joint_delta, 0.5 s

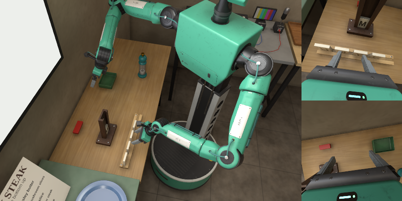R joints 26 80 -49 121 -131 79 99, 449 -484 254, 20 -28 -94, -81 -59 1, 110. L joints 47 22 -94 98 21 -44 -139, 483 -85 102, 36 -52 -77, -82 -57 0, 66. Torso joints 839. Base. Camera 953 454 1281, -47 -44 -77, -72 69 5

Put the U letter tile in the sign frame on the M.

R499501500500501499500500 L508565516411507715456500 B500500500
